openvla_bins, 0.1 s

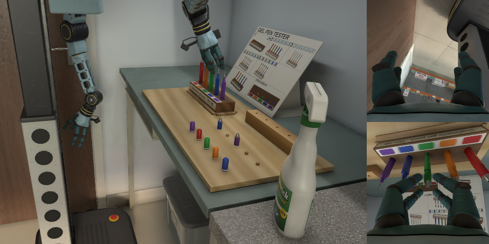R 117 -201 1135, 37 81 45, -21 -40 89, 20, tips 18 -18 131, 19 18 131, -19 18 131, -19 -18 131. L -530 68 1494, -55 80 25, 54 57 -62, 112, tips 19 66 131, 19 -66 131, -19 -66 131, -19 66 131. Base. Camera 1323, 5 -92 -40

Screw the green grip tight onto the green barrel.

127 127 130 129 90 112 46 128 128 128 128 128 128 128 128 128 128 128 128 128 128 128 128 128 128 255 128 128 128 128 128 128 128 128 128 128 128 128 128 128 128
